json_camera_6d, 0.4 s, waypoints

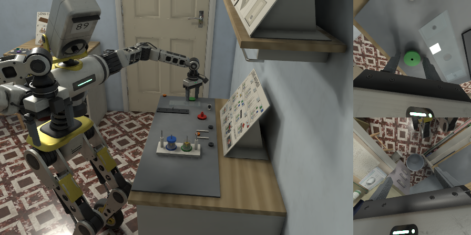R -352 40 841, -2 87 50, 49 -43 76, 110. L 91 -116 1721, -2 87 50, -77 30 -56, 59. Base. Camera 1539, 2 -87 -50
{"right": {"position": [-0.352, 0.040, 0.841], "rotation": [-0.873, -0.257, 0.414, 0.487, -0.425, 0.763], "gripper": 0.110}, "left": {"position": [0.091, -0.116, 1.721], "rotation": [0.632, 0.395, -0.666, -0.774, 0.299, -0.557], "gripper": 0.059}, "base": [0.000, 0.000, 0.000]}

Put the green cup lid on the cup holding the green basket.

{"right": {"position": [-0.352, 0.040, 0.841], "rotation": [-0.873, -0.257, 0.414, 0.487, -0.425, 0.763], "gripper": 0.110}, "left": {"position": [0.091, -0.116, 1.721], "rotation": [0.633, 0.395, -0.666, -0.774, 0.300, -0.557], "gripper": 0.028}, "base": [0.000, 0.000, 0.000]}
